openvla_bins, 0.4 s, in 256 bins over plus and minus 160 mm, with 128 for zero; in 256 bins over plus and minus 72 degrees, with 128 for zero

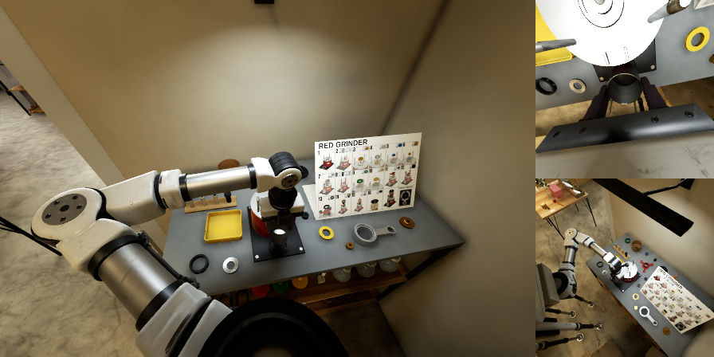R 36 145 566, 0 73 69, 98 -12 13, 55. Base. Head 4 44. Camera 632, 0 -72 -69

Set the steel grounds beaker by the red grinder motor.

128 154 152 128 128 128 103 128 128 128 128 128
